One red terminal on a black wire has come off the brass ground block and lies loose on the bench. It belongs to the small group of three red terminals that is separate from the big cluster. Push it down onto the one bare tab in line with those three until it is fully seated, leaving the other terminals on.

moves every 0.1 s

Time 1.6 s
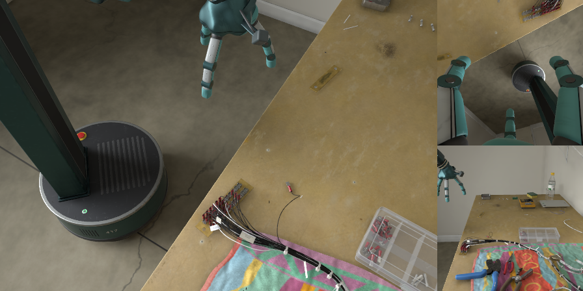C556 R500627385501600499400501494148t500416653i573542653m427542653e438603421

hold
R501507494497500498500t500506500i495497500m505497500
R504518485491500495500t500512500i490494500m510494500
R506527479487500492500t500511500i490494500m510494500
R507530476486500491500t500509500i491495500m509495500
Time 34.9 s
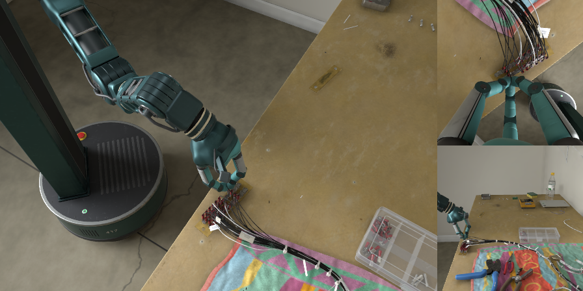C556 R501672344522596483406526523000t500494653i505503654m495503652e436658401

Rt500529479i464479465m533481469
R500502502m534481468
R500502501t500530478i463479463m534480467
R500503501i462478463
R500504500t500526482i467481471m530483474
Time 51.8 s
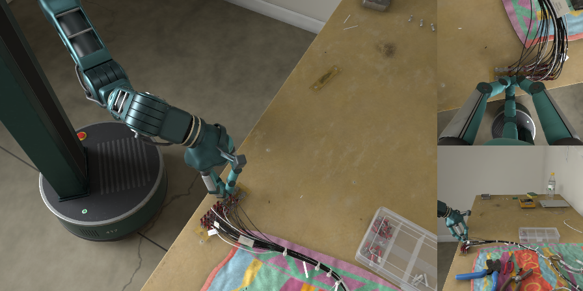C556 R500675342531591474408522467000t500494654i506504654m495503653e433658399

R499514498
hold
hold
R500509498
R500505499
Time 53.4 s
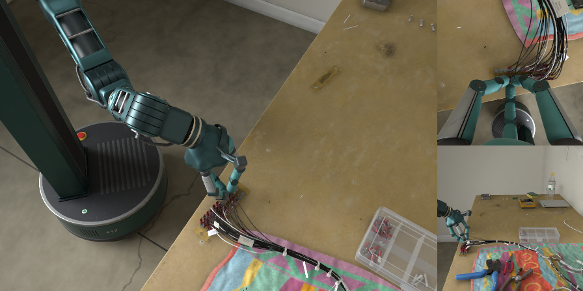C556 R500675342530592475408521468009t500487652i511506652m489506652e433658398

Rt500495500
Rt500499500i502501500
hold
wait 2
R495495504
R490488509
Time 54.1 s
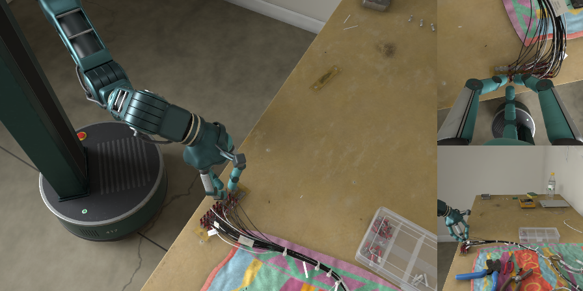C556 R499674343530592475408521468014t500485652i514508652m487508653e432658399

R486477513
R484468514t500497500i502501500m497501500
R484465514t500491500i507504500m493504500
R486470512t500488500i511506500m489506500
R492482507
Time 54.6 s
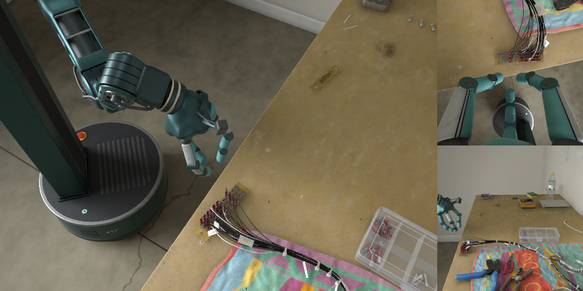C556 R491660349530592474408521468029t500476652i519511652m481511653e431657397

hold
R500499500
hold
hold
hold
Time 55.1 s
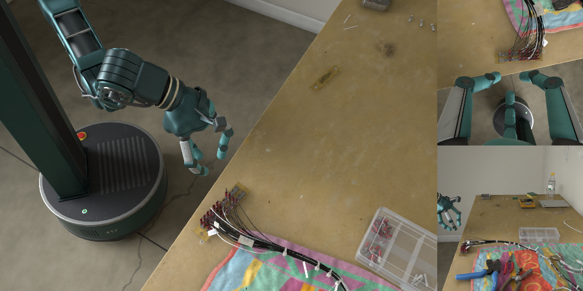C556 R491658350530592475408521468040t500472652i525514652m476514653e431656397

hold
hold
hold
hold
hold
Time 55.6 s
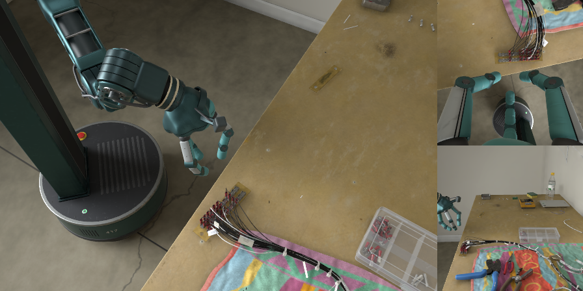C556 R491658350530592475408521468040t500472652i525514652m475514653e431656397

done
